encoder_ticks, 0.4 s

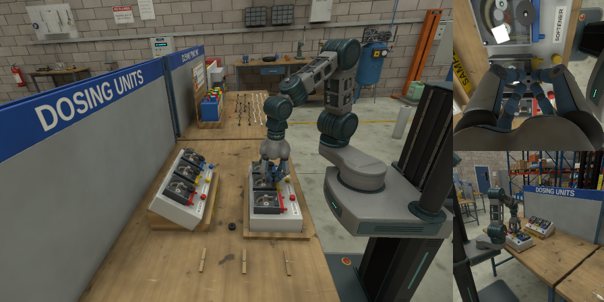R joints 70 -102 4 122 0 54 -101, 377 6 128, 1 0 -100, -68 73 -1, 18, tips 0 -19 157, 19 0 157, 0 18 157, -19 0 157. Torso joints 577. Base. Camera 473 723 612, 9 -88 -46, -100 -8 -5
2845,883,2089,3439,2054,2661,899,18,0,-19,157,19,0,157,0,18,157,-19,0,157,577,0,0,2048

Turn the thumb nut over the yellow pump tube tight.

2848,881,2090,3436,2051,2663,1487,4,0,-8,151,2,0,148,0,2,148,-3,0,148,577,0,0,2048
